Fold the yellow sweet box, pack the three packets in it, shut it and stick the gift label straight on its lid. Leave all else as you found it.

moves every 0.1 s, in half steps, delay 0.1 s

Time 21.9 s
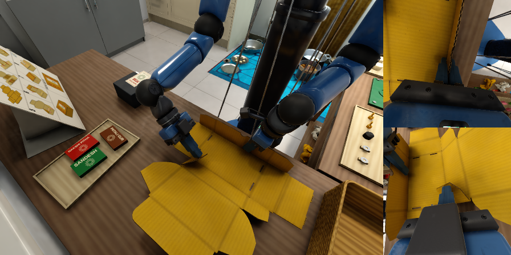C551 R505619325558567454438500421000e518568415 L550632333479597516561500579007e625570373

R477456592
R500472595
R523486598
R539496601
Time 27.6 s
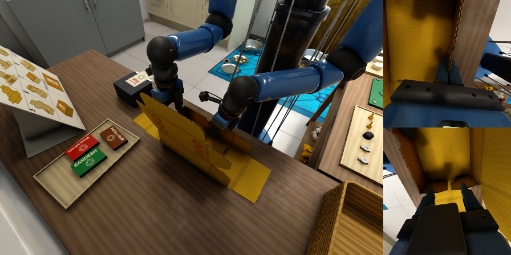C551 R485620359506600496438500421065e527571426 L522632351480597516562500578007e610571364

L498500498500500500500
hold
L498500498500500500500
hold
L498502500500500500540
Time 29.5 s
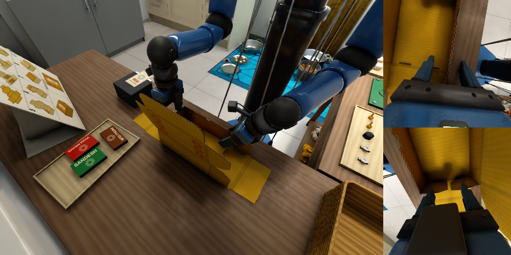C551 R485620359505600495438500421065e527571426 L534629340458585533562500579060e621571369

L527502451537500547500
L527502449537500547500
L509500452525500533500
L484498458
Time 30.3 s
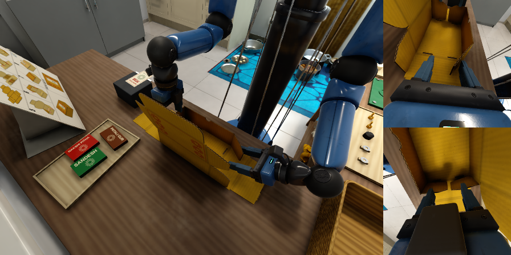C551 R485620359505600495438500422064e527571426 L536629322431547555562500579060e611570355

L449502510
L454500519
L462500530
L467500537
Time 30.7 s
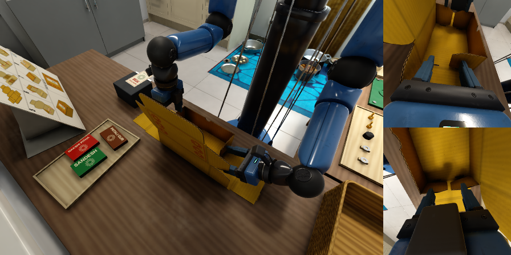C551 R485620359505600495438500422064e527571426 L525629324431547555562500578060e607570352

L478502544
L491502548
L497500537
hold
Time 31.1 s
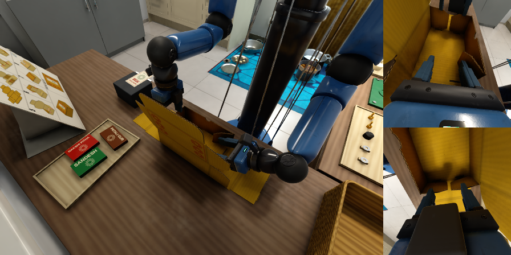C551 R485620359505600495438500422064e527571426 L521629333431547555562500579060e609570357

hold
hold
L498502500
L500502500
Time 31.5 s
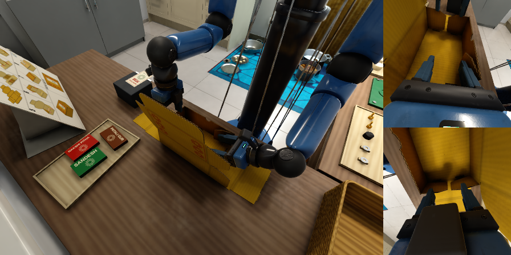C551 R485620359505600496438500422065e527571426 L521629335430547555562500579060e610571358

L522498474
L554494439
L572492416490496499500
L578494412478490501500
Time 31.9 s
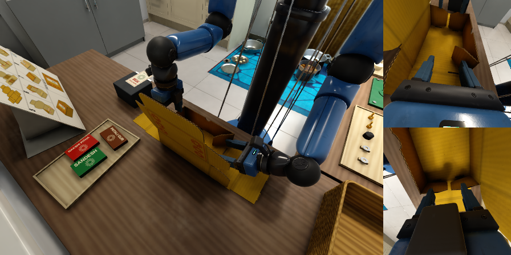C551 R485620359506600495438500421064e527571426 L529628326430547554561501579060e610570357

L568498411470486500500
L550502412465482499500
L509506412474486500500
L465510416
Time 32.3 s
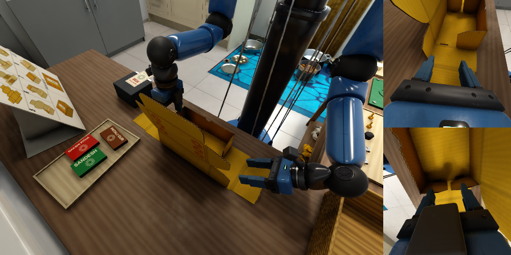C551 R485620359505600495438500421065e527571426 L542627308425556534552519583060e613571359

L445510454499500504500
L445508508504500512500
L454506545504500512500
L464506560503500508500
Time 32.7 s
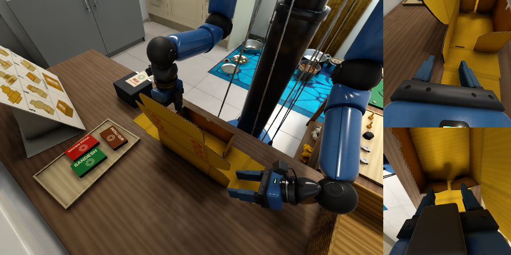C551 R485620359505600496438500421064e527571426 L531629302422552534550522584060e609569349

L486504555
L513502547
L521504545
L515504546
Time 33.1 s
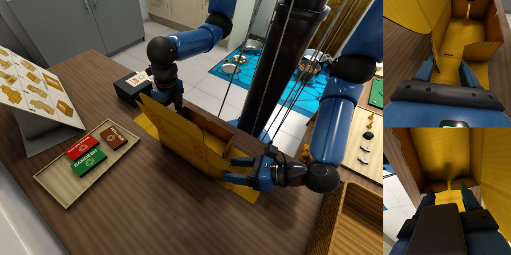C551 R485620359505600496438500421064e527571426 L530630314420550534550523584060e612571357

L503502548
L491500550
L479500548
L468500541
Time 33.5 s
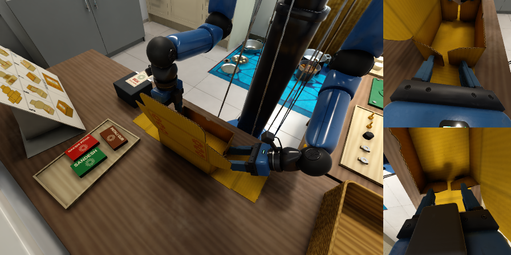C551 R485620359505600496438500421064e527571426 L530630324420550534550522584060e617571366

L458500531
L450500520
L447500508
L447500496
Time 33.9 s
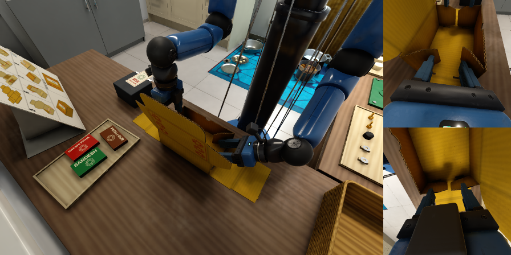C551 R485620359505600496438500421065e527571426 L521630330421550534550522584060e617571366

L462500491
L483500494
hold
hold
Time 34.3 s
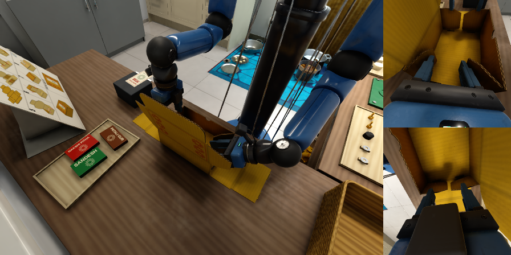C551 R485620358505600496438500421065e527571426 L515630329420550534550522584060e613571362

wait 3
L498502498
hold
hold
L539480476501514490500
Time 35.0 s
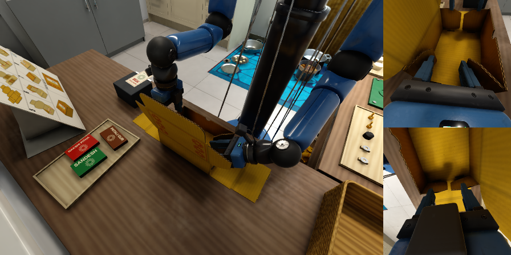C551 R485620358505600496438500421065e527571426 L515630329420550534550522584060e613571362

L578460454497530478500
L580456456488536475500
L562462470481538479496
L537468488467542485500
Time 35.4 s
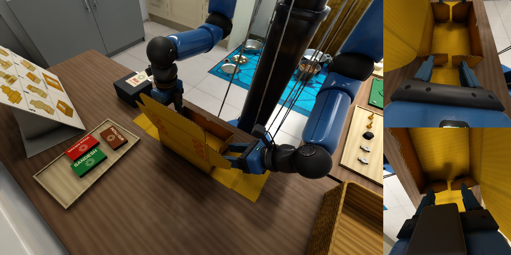C551 R485620358505600496438500421065e527571426 L529622322436562546569519570060e612571359

L515472504456546488500
L506474511452548491500
L503474510452546491500
L503476508450546493500
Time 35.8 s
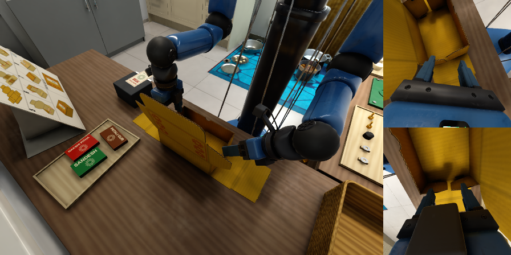C551 R485620358505600496438500421064e527571426 L533615323460584538591530529056e610571359

L499478506452546493500
L495486505458550488500
L488494504465554485500
L484502502469554482500
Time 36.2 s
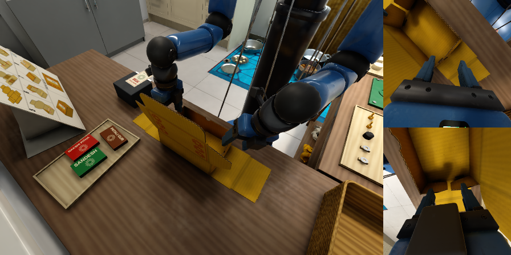C551 R485620358505600496438500421065e527571426 L532612324476595521596527489056e609571360

L482506501471556480500
L482508499470556478500
L482508499473552480500
L488504500482532489500
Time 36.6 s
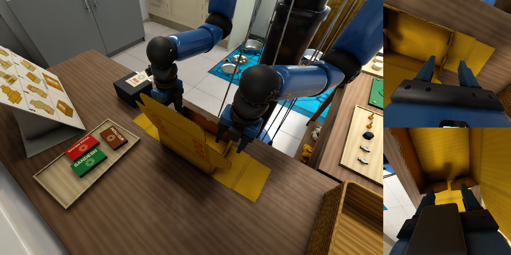C551 R485620358505600496438500421064e527571426 L529613324496600505584506446056e601570357

hold
hold
hold
L500540498
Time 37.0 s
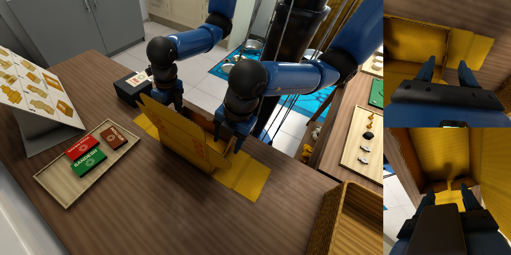C551 R485620358505600496438500421064e527571426 L528613324500600500579500438056e599569358

L502578498
L502592500
L498584500500500500460
L494552503500500500460
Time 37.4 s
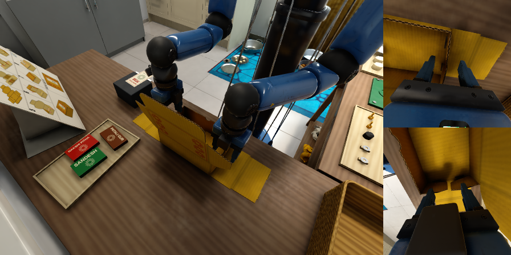C551 R485620358505600496438500421065e527571426 L528629324500600500579500439056e600569358

L492516503500500500460
L494500503
L496498503500500500460
L496500501500500500472
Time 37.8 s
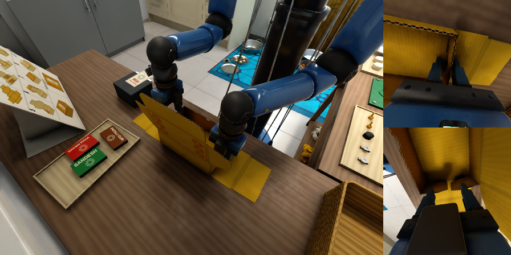C551 R485620358505600496438500421065e527571426 L527633325500600500579500439021e599569358

hold
hold
hold
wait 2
R500492500
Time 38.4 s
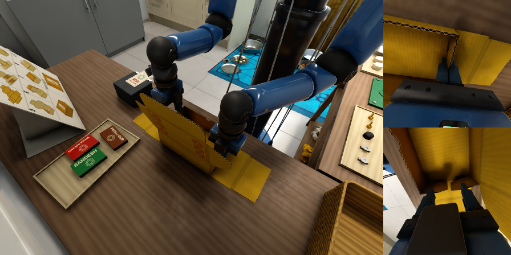C551 R485620358505600496438500421065e527571426 L527633325500600500579500439006e599569358

R498470500500502498460
R485460508495522495460 L500500500
R473462520492544489460 L504500499
R472466526493552481460 L519498489503500504500
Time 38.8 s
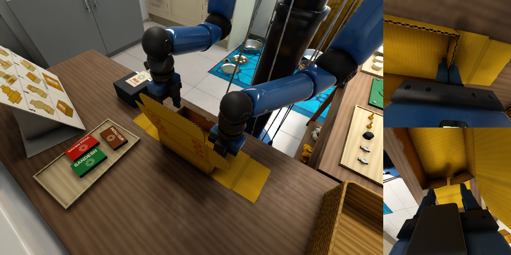C551 R482613361509599491426501433047e526571426 L527633325500600500579500439006e599569358

R473470524495552479460 L531494477505500505500
R480480515494552477467 L536496470505500507500
R489490506492552475500 L536498468505500507500
R494496501492552473500 L538500470505500507500
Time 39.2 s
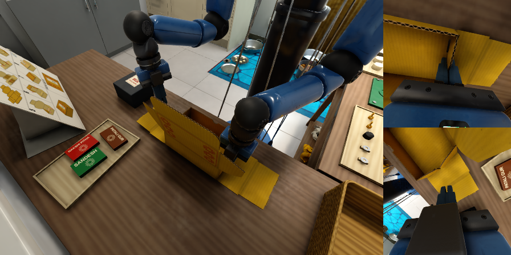C551 R478608364520596482408512462000e525571426 L533633320496600503579505439006e604570358

R498500500494552471500 L536500470505500505500
R498500498496552470500 L536500472505500505500
R498500498495552468500 L536498470505500507500
R498500498497552468500 L538500470505500507500
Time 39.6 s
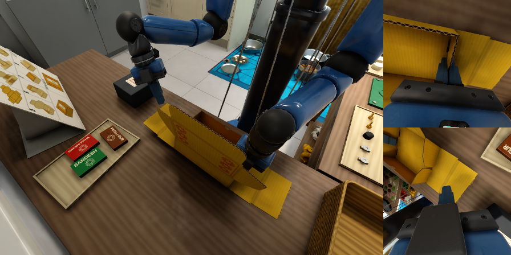C551 R477608364530590468405532499000e524571427 L541633313491599507578511439006e608571359

R498502498499552468500 L538500470505500505500
R498502498501552467500 L536500472505500505500
R496506499505548465500 L534500473505500507500
R496534503514528459500 L524500482512500514500
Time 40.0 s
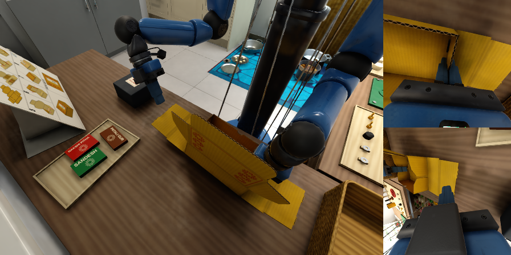C551 R476608364537581454423554534000e525571428 L550632307486598511577518439006e611571360

R500562502517508453500 L509500491517500522500
R518560487501498455500 L501502496515500520500
R538540470482498462500 L500502498510500513500
R560518455475500467500
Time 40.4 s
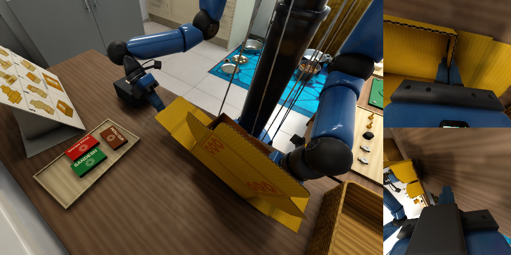C551 R479619362559567455447574541000e516569424 L552633305474594521574534442006e612571359

R567500450478500473500 L500502502500500498500
R542488469485500482500 L500502502493500491500
R509484495490500489500 L498504502488500486500
R496490503 L494504503485500480500
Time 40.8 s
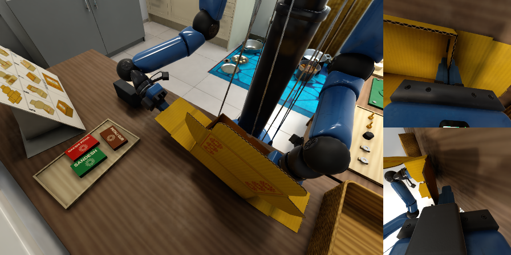C551 R489619354569548446462587530000e516569423 L552633305477596518575529441006e612571359

R500498500 L495504505483500478500
R509500493500500502500 L496506503482500476500
R518496485503500504540 L498508502483500478500
R527494478503500504540 L498510500485500484500
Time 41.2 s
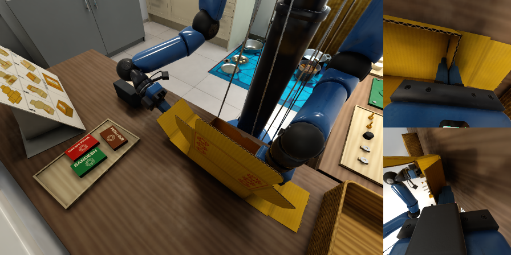C551 R490619353569548446462588529000e516569423 L551633306493600506578509438007e611571359

R534492473503500504540 L500512500490498487500
R540490470502500502540
R542490468500500500540 L502514500497500494500
R541494466500500500537
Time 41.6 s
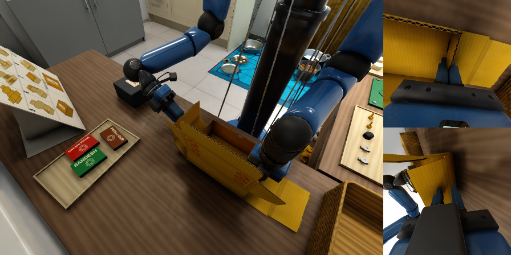C551 R497617348568550447460586531030e520570424 L550633306499600501579501439007e610571359

R539500466503500504521
R545508463507500507500 L502512500500500498500
R550514458510500513494
R541516466517500522500
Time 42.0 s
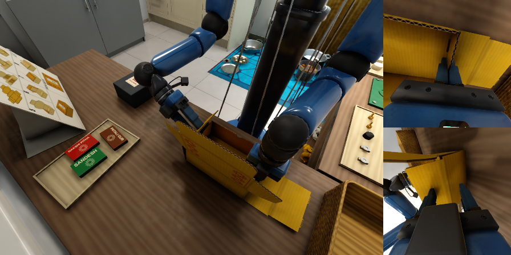C551 R507617340566555448457584534054e524571425 L550633306500600499579500438006e610571359

R527518478525500529495
R516518485527498534500
R509522493530498538491
R503526495532500540500
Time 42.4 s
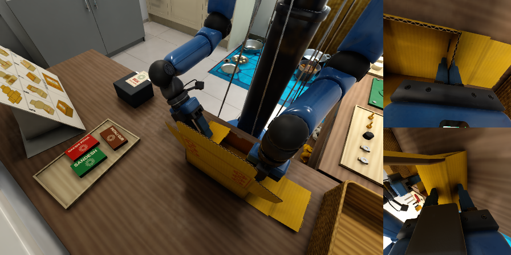C551 R512621336551577461439564547044e527571425 L550633306500600499579500438006e609571359

R502530498532500540490
R498536498530500538492
R498544500528500536496
R494550503527500534500
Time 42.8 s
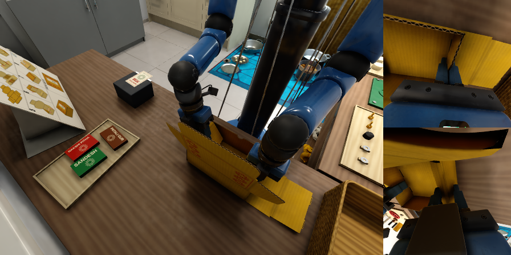C551 R512627336525595480425532559032e527570422 L550633306500600499579500438006e609571359

R493544505527500532500
R492524503522500527500
R493508505520500523470
R489502508517500520500 L502512502
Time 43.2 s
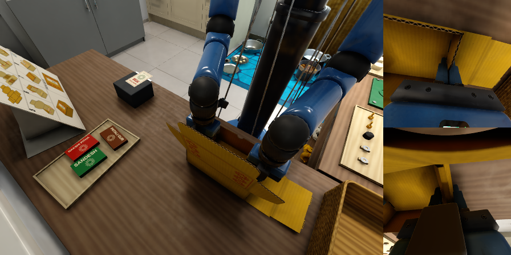C551 R512633336503600497421504562030e527570416 L551633306500600499579500439006e610571359

R487502510515500518500
R487502510515500516500
R491500507515500516500
hold
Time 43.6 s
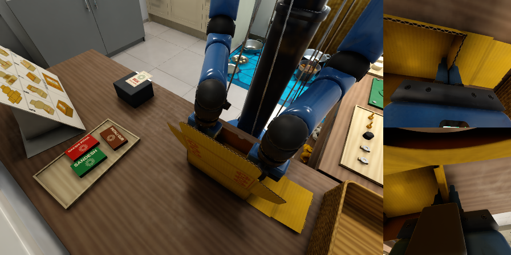C551 R510633338493600505422492561015e528569413 L550633306500600499579500438006e610571360

R495502505
hold
hold
R500500498500500500500
hold
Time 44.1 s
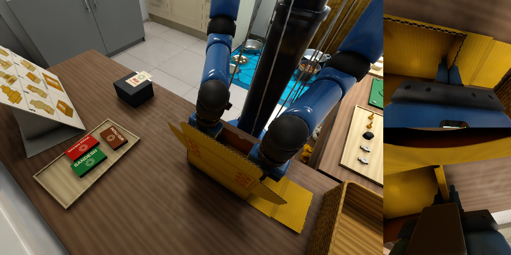C551 R510632338492599506422490561015e528569413 L550633306500600500579500438006e610571360

hold
hold
R498502500503500504510 L502510500500500498504
R498502500503500504508
hold
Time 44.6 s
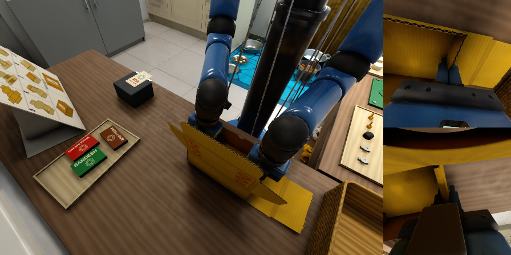C551 R510632338494600504421492561014e528569413 L550633306500600499579500438006e610571360

hold
R498488500502500502500 L502512500502500500500
R497460505495500491500 L502516500
R497448505487500484500 L502518500
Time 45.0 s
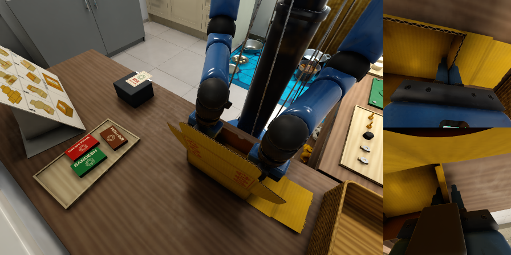C551 R510630338493600505421492561023e528569413 L550633306500600500579500438007e610571359

R498468502
L504514501500500500504
L504514501
R500500498500500498493
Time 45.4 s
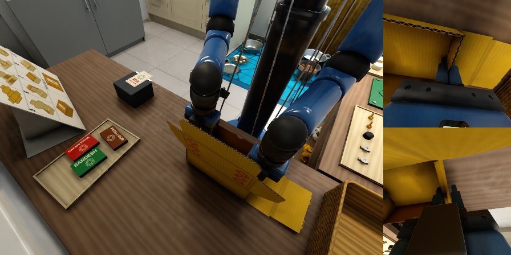C551 R509624339499600500421500562023e528570416 L550634306500600499579500438007e610571359

hold
hold
R500502498
R500502498500500502494
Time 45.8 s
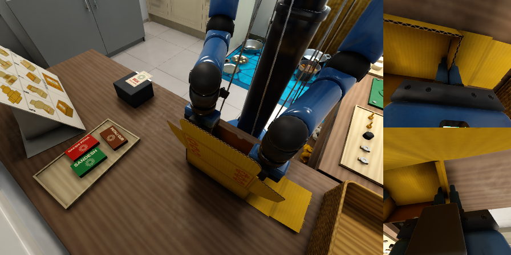C551 R509624339500600499421501562016e528570416 L550634306499600499579500438007e610571360

hold
R498500500502500500497
hold
hold
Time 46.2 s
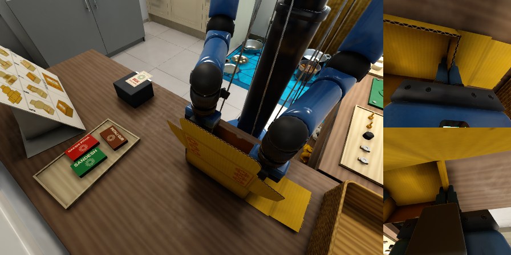C551 R509624338500600500421500562009e528570416 L551634306499600499579500438007e610571360

hold
R498504502500500500497
R498512502
R498522502
R498532502
R498536502502500500504
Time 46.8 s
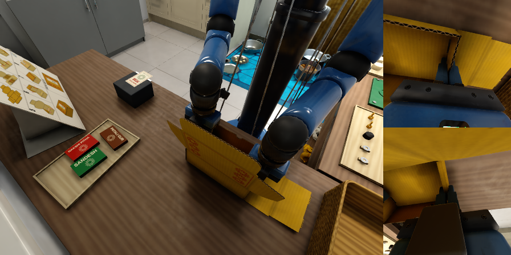C551 R509625338500600499421500562010e528569416 L550634306499600499579500438007e610571359

R498534502
R498528502 L502510502
R498516502 L502506502
R498508502 L502504502
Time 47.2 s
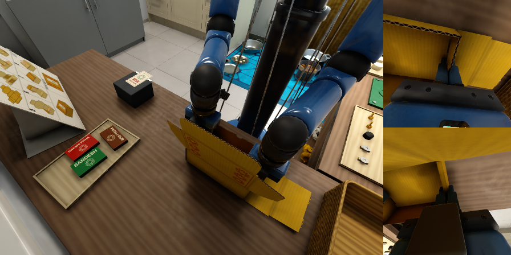C551 R509625338500600499421500562009e528569416 L550634306499600499579500438007e609571359

R498506502 L502502502
hold
hold
hold
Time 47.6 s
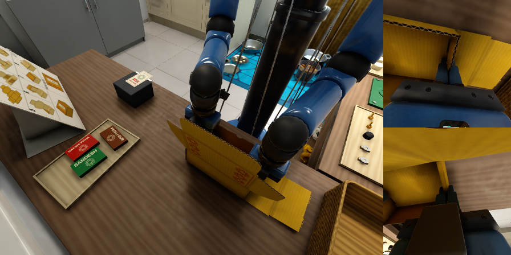C551 R509625338500600500421500561009e528570416 L551634306499600499579500438007e610571360

R498506502502500500490 L500500500502500498529
L500498500
hold
L498492500
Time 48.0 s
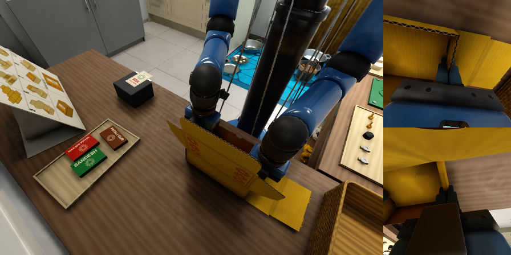C551 R509625338500600500421500561009e528570416 L551634306500600500579500438010e610571360

L498462500
L498430498
L500416500
L504418497502500502464
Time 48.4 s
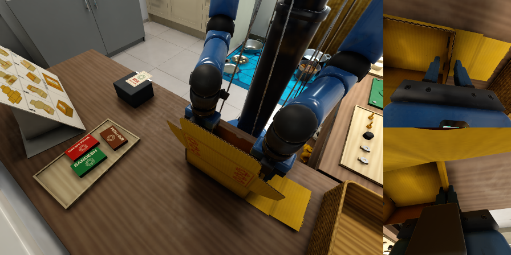C551 R509625338500600500421500561009e528570416 L551624306500600500579500438036e610571360

L524434486510500511500
R495506505500500498500 L545452475517500520500
R466504527497500494500 L547468473520500527500
R435500552492502489500 L533478479519502534500
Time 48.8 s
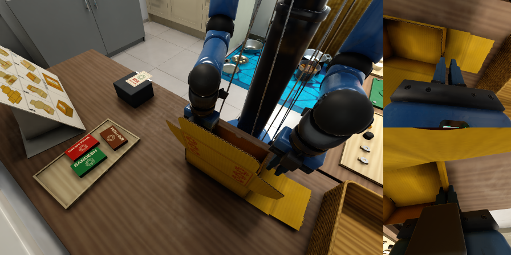C551 R508625339501600499421502561009e528570417 L557610302489599508578514439006e611571359

R419500567490502487500 L514490488518502538500
R417500567490500487500 L499498494518502542500
R419500565490500487500 L495502495519502544500
R426502560490500487500 L497508494520502541500
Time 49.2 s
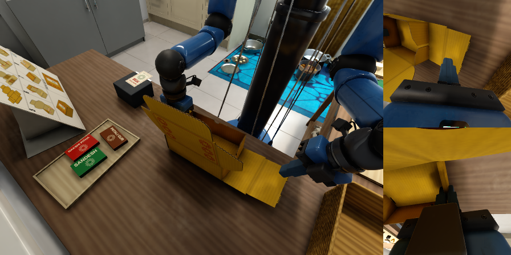C551 R491625353511599491422514561009e527571425 L560608300461589522568545442000e613571359

R449502538487500484500 L501536494528502526500
R476502518485500480500 L499562496536502513500
R491502505485500482500 L482558513535502517500
R494502503490500487500 L460538532530500526500
